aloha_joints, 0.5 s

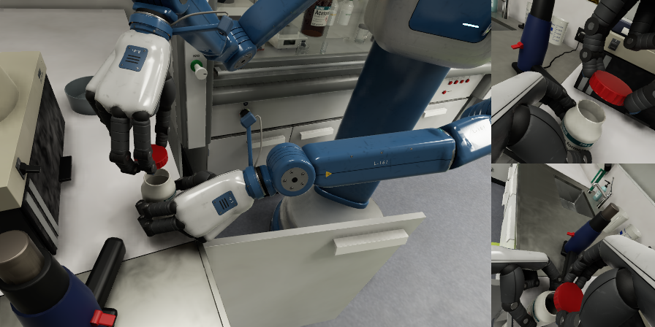R joints 26 37 0 100 42 -86 -2, 764 -478 1063, 1 -1 -100, 99 17 1, 49, tips 21 31 176, 34 99 178, 9 103 178, -15 61 79, -31 59 72. L joints 54 -12 -79 49 36 -16 85, 767 -470 941, -12 -83 -55, -99 14 0, 57, tips 22 -26 176, 34 -104 178, 9 -104 178, -15 -61 79, -31 -59 72. Torso joints 517. Camera 1076 -204 1411, -71 -21 -67, -38 92 11
[0.951, -0.215, -1.387, 0.848, 0.632, -0.284, 1.490, 0.42, 0.022, -0.026, 0.176, 0.034, -0.104, 0.178, 0.009, -0.104, 0.178, -0.015, -0.061, 0.079, -0.031, -0.059, 0.072, 0.447, 0.653, 0.005, 1.752, 0.734, -1.504, -0.044, 0.36, 0.021, 0.031, 0.176, 0.034, 0.099, 0.178, 0.009, 0.103, 0.178, -0.015, 0.061, 0.079, -0.031, 0.059, 0.072, 0.517]

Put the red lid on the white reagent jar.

[0.950, -0.215, -1.387, 0.848, 0.632, -0.283, 1.491, 0.31, 0.025, -0.066, 0.166, 0.032, -0.084, 0.174, 0.008, -0.083, 0.171, -0.015, -0.062, 0.079, -0.031, -0.059, 0.072, 0.410, 0.636, -0.005, 1.741, 0.713, -1.456, -0.049, 0.25, 0.023, 0.065, 0.167, 0.032, 0.083, 0.174, 0.008, 0.085, 0.172, -0.015, 0.061, 0.079, -0.031, 0.059, 0.072, 0.517]
